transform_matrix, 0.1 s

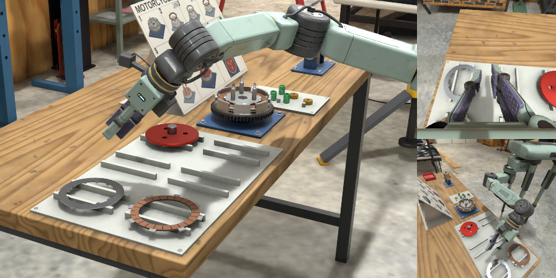R 577 657 118, 60 30 -75, 45 -89 1, 20. Base. Camera -447 1326 626, 69 -61 -40, -66 -75 2
matrix: 0.662 0.454 0.596 0.577 0.341 -0.891 0.299 0.657 0.667 0.005 -0.745 0.118; gripper: 0.020
base: 0.000 0.000 0.000

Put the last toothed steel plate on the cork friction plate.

matrix: 0.657 0.460 0.598 0.572 0.341 -0.888 0.309 0.680 0.673 0.001 -0.740 0.078
